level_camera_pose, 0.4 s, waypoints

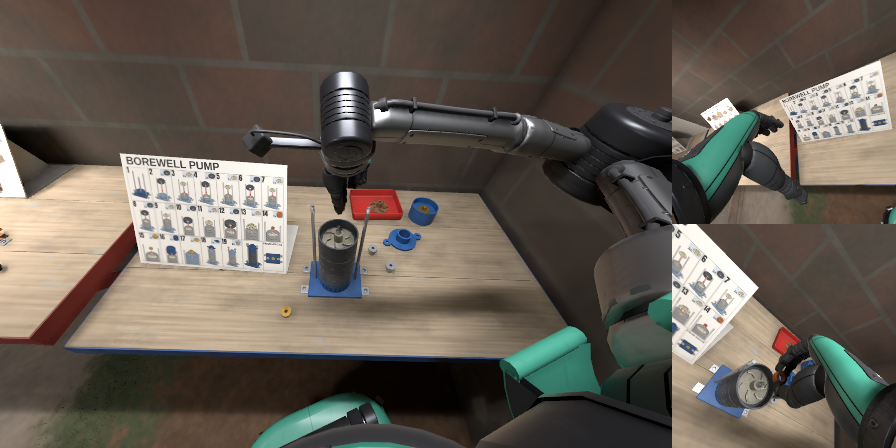R 18 284 330, 10 100 -1, 1 1 100, 13, tips 15 32 124, 23 60 125, 6 61 125, -10 43 56, -22 42 51. L -361 100 185, 0 100 0, 34 0 -94, 96, tips 15 12 123, 21 -106 124, 4 -106 125, -13 -107 122, -28 -104 102. Base. Head -20 40. Camera 1309, 3 72 69, 100 -4 0
R504571332510600499501501600013t500500500i500500500m500500500r500500500l500500500 L410525296500600500534500406096t500500500i500500500m500500500r500500500l500500500 B500500500 E500500

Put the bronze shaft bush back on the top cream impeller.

R505579332510600499501501600000t499510497i500498499m500493497r500499500l501499501 L411525296500600500534500406096
